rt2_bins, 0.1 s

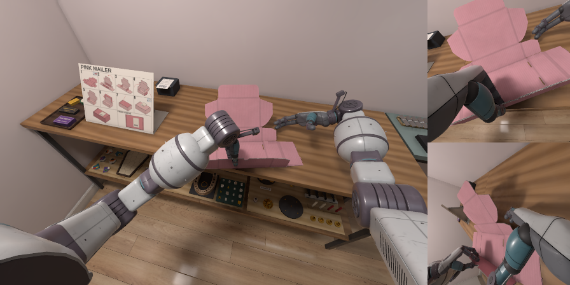R 783 -177 111, -70 71 -10, 62 52 -59, 119, tips 21 -45 130, 30 160 130, 5 160 132. L 590 38 54, -19 -28 -94, -91 -31 27, 0, tips 22 -37 153, 27 -54 152, 6 -58 152. Base. Head 14 49. Camera 164 19 636, 64 16 -75, 25 -97 0

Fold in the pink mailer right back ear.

0 123 137 121 128 127 127 0 128 128 128 128 128 128 128 128 128 128 128 128 128 128 128 255 128 128 128 128 128 128 128 128 128 128 128 128 128 128
